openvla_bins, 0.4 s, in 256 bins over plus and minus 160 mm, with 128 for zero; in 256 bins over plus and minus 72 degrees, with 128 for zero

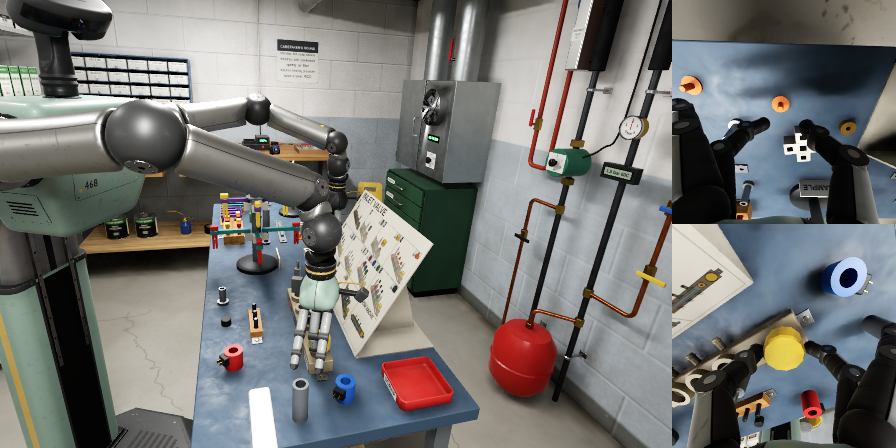R -35 234 791, -3 94 34, -19 33 -93, 45, tips 0 -32 145, 23 102 129, 0 31 147, -23 103 129. L -5 20 1359, -6 94 34, 21 34 -91, 33, tips 0 27 145, 23 -100 131, 0 -24 146, -23 -100 131. Base. Camera 564, 5 -94 -35

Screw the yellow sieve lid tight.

128 128 128 126 198 153 52 128 143 124 128 121 134 128 107 120 128 121 134 128 128 128 128 128 128 67 128 128 128 128 128 128 128 128 128 128 128 128 128 128 128
